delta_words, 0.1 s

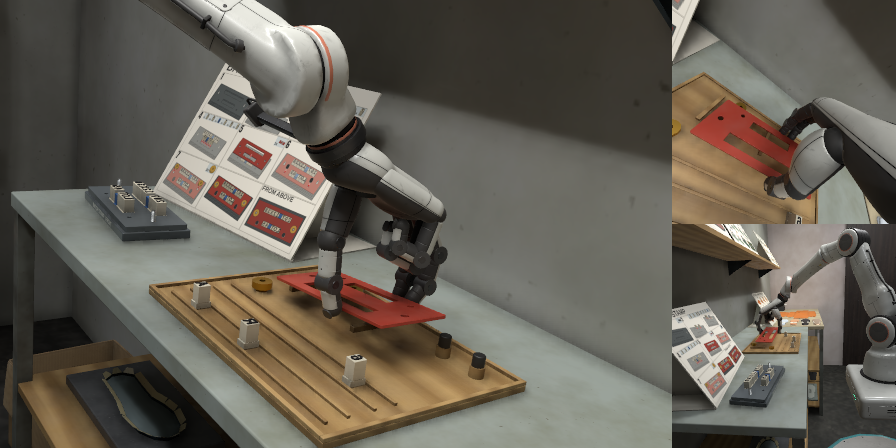R 83 323 851, 5 100 -5, 84 -1 55, 86, tips 21 12 177, 33 119 178, 9 119 178, -14 60 80, -31 59 72. Base. Camera 388, 3 27 96, 99 -12 0

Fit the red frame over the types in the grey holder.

R up 7 away 1 tipaway 0 close 15t502529497i499487499m500485497r500500500l501500500 B500500500
